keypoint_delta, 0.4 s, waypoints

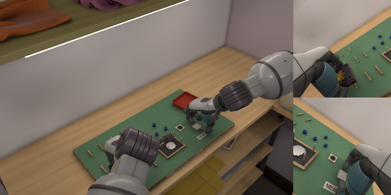R 178 773 760, -1 100 2, -63 -2 78, 21, tips 24 29 133, 25 87 135, 9 54 93. L -95 698 512, 0 100 1, 63 1 -78, 49, tips 21 -24 153, 33 -93 155, 9 -93 154. Base. Camera 799, -2 63 78, 100 3 0

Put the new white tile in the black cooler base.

R500500500494500507506500493t500505500i501491500m500500500 L500500500491499511509499488t501487498i499508499m500505499 B500500500
